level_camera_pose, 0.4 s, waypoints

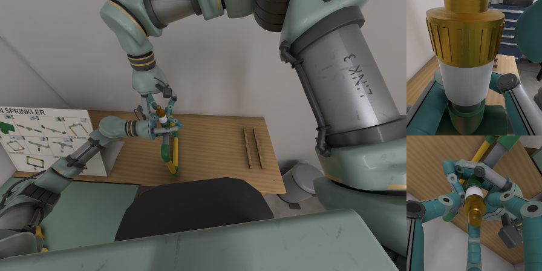R -146 314 343, 1 100 0, -98 0 -22, 40, tips 0 -28 147, 24 14 146, -25 14 146. L -93 398 342, 99 8 12, 15 -54 -83, 1, tips 0 0 145, 10 10 147, 10 -7 138. Base. Head -7 53. Camera 603, 0 80 60, 100 0 0
R464579336501600500402500478040t500500500i500500500m500500500 L477599336599508512515446417001t500500500i500500500m500500500 B500500500 E500500

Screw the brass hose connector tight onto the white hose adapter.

R464579336500600500402500478040m501500500 L477599336599508512515446417000i487494497m489505505
